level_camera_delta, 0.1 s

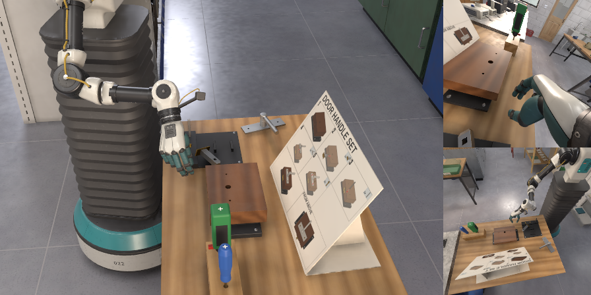R -108 942 1171, 31 95 -7, -9 -4 -99, 31, tips 15 24 124, 24 69 125, 6 71 125, -10 40 66, -22 39 60. Base. Camera 1010, -1 60 80, 100 1 0

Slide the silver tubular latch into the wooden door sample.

R516496523496517505507t500497499i500504500m500502500r500500500l500500500 B500500500
